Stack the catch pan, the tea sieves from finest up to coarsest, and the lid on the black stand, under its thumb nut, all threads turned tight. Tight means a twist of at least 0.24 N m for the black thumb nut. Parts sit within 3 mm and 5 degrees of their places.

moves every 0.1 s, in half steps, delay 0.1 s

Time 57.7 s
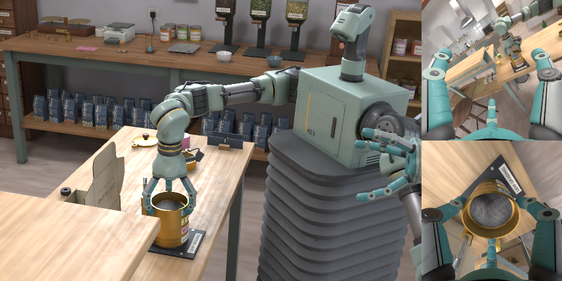C524 R478671535500600500509500400096t500442647i548527647m453528646e490624604 L582614491402507519520504598142t500582647i571459647m429459647e632678472

R503466503t500496500i503502500m497502500
R501438502t500491500i509505500m490506500
R501412504t500493500m491505500
R502392511498496501500t500496500
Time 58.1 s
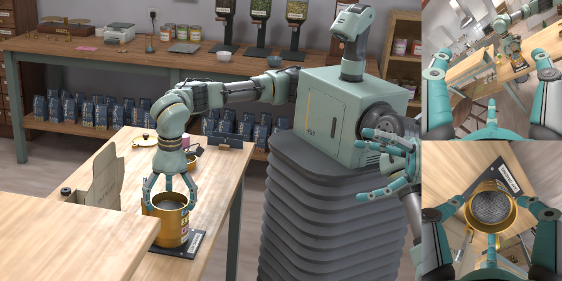C524 R478665535500600500509500400111t500435647i554531647m446531647e490618603 L582614491402507519520504598142t500582647i571459647m429459647e632678472

R504390523498488504500
R505412549496468511500
R505444577496448517500
R506482608497426524500
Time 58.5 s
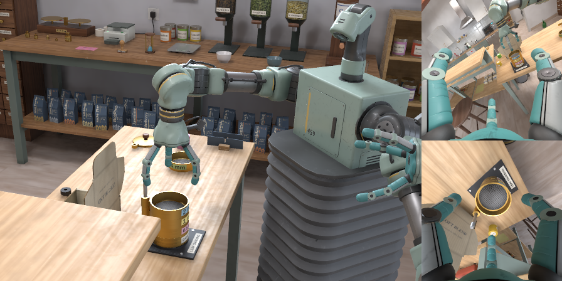C524 R478647539496600498521499402117t500433647i557533647m442533647e488606611 L582614491402507519520504598142t500582647i571459647m429459647e632678472

R507508631498412528500
R510526644503402534500
R513534650506398537500e486526668
R514534651511398541500
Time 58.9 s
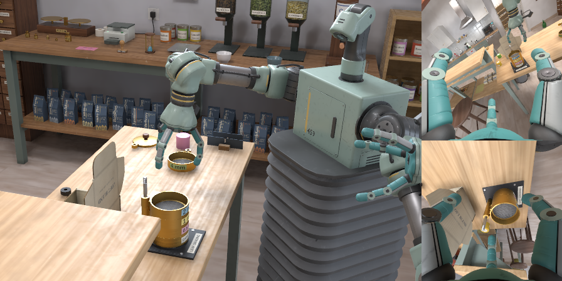C524 R478649562480598491567507426117t500433647i558533647m442533647e483608639 L582614491402507519520505598142t500582647i571459647m429459647e632678472

R514534651517400541500
R513536650524400540500
R510538647530400535500
R509542643538400523500
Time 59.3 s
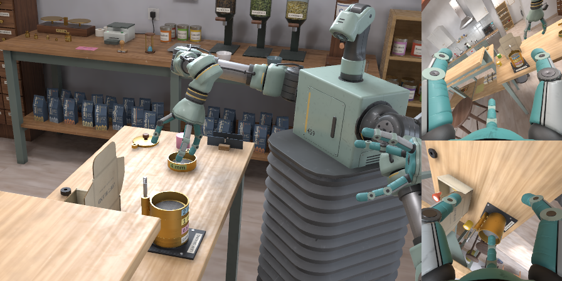C524 R480655588464592483592533480117t500433647i558533647m442533647e487611670 L582614491402507519520504598142t500582647i571459647m429459647e632678472

R508542638542400512500
R507546634545400501500
R504546631546398492500
R504548628545398488500
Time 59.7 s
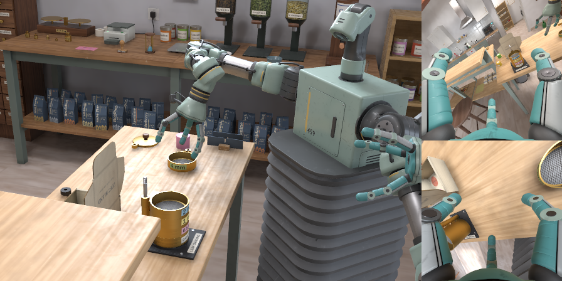C524 R481664612467593484582536545117t500433647i558533647m442533647e499613694 L582614491402507519520504598142t500582647i571459647m429459647e632678472

R505548625539398485500
R505556617531410481500
R503562605526426478500
R502568585520450477500
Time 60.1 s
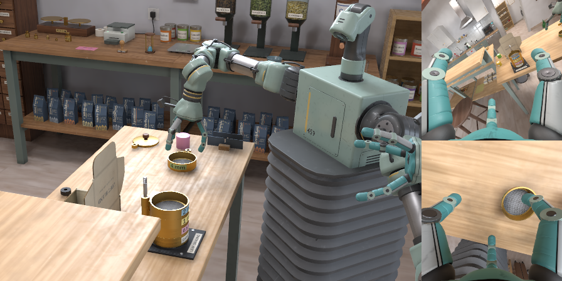C524 R481673634484598492544514589117t500433647i558533647m442533647e511617708 L582614491402507519520505598142t500582647i571459647m429459647e632678472

R502566567516470479500
R501554544511488482500
R502536527507496486500
R503518513
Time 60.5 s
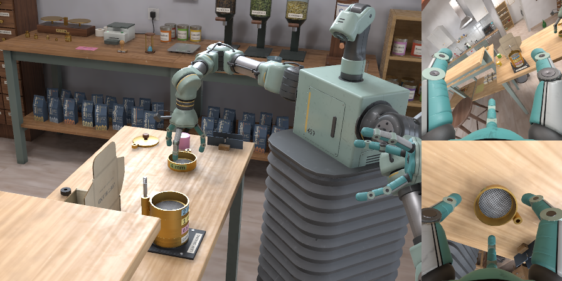C524 R482685646499600500528501596117t500433647i558533647m442533647e513620709 L582614491402507519520504598142t500582647i571459647m429459647e632678472

hold
R501500502
hold
hold
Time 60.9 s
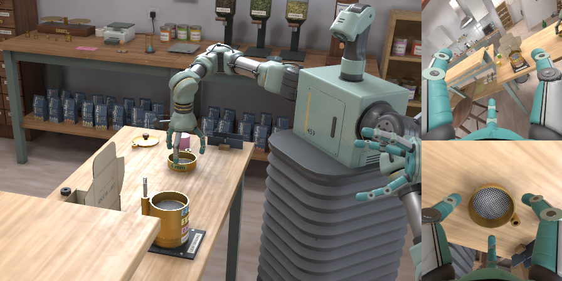C524 R482687647500600500528500596117t500433647i558533647m442533647e513620709 L582614491402507519520505598142t500582647i571459647m429459647e632678472

hold
hold
R502496499
hold
hold
R502498499
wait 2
